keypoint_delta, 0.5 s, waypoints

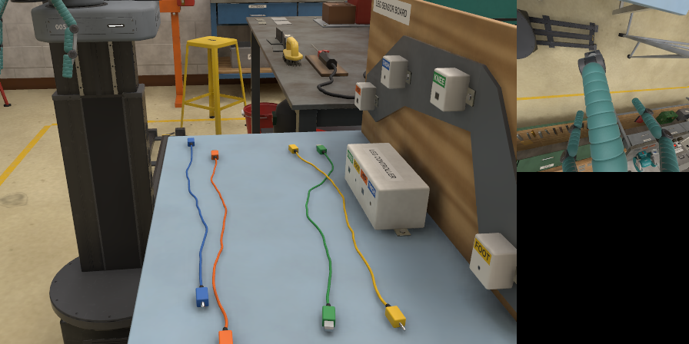R -393 199 855, -11 97 -19, 80 -3 -59, 128. Base. Camera 460, 0 40 91, 100 0 0

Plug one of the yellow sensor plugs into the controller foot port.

R494547493586534501460445420
